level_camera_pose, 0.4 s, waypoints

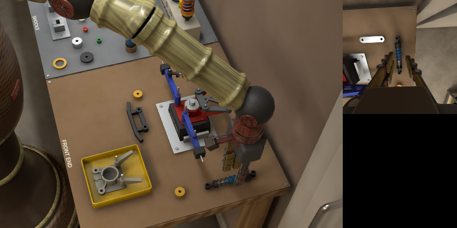R 184 1134 632, -1 100 1, 30 1 -95, 33. Camera 1191, 2 82 58, 100 -2 0
R546784408499600501530501405033

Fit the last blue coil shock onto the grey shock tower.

R547790410499600500531500405033
